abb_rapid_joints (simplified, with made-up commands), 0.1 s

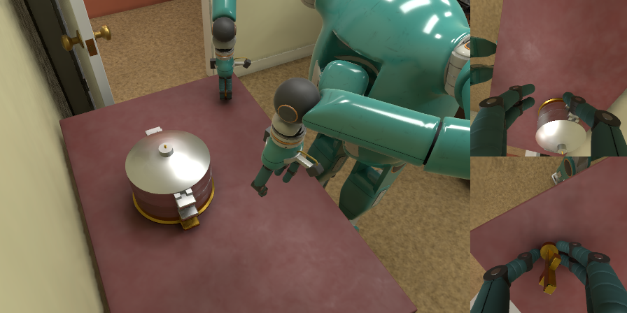R joints 74 101 -109 135 67 -49 -4, 233 -383 818, 0 0 -100, 50 87 0, 24, tips 0 -21 145, 12 20 147, -12 20 147. L joints 100 62 -79 105 -74 81 75, 441 141 1041, 2 -11 -99, 98 21 0, 43, tips 0 31 146, 12 -29 147, -12 -29 147. Torso joints 488. Base. Camera 772 508 1680, -36 -55 -75, -84 55 0
T_ROB_R: MoveAbsJ [73.5,100.6,-108.8,135.0,66.6,-49.4,-3.7], v10, fine, tool0;
T_ROB_R: g_MoveTo 24.0;
T_ROB_R: Set_thumb [0.0,-21.3,145.1];
T_ROB_R: Set_index [11.5,19.7,146.8];
T_ROB_R: Set_middle [-11.5,19.8,146.6];
T_ROB_L: MoveAbsJ [100.1,62.3,-79.4,105.0,-74.2,80.6,75.0], v10, fine, tool0;
T_ROB_L: g_MoveTo 43.0;
T_ROB_L: Set_thumb [0.0,30.8,146.0];
T_ROB_L: Set_index [11.5,-29.2,147.1];
T_ROB_L: Set_middle [-11.5,-29.4,146.9];
Set_torso [488.0];
Set_base [0.0,0.0,0.0];

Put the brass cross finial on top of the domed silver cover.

T_ROB_R: MoveAbsJ [73.3,100.7,-108.8,135.1,66.3,-49.3,-3.5], v20, fine, tool0;
T_ROB_R: g_MoveTo 0.0;
T_ROB_R: Set_thumb [0.0,0.7,136.1];
T_ROB_R: Set_index [11.5,2.7,140.8];
T_ROB_R: Set_middle [-11.5,2.8,140.6];
T_ROB_L: MoveAbsJ [100.0,62.3,-79.4,105.0,-74.3,80.6,75.0], v30, fine, tool0;
T_ROB_L: g_MoveTo 43.1;
T_ROB_L: Set_thumb [0.0,30.9,145.9];
T_ROB_L: Set_index [11.5,-29.3,147.0];
T_ROB_L: Set_middle [-11.5,-29.0,146.8];
Set_base [0.2,0.0,0.0];
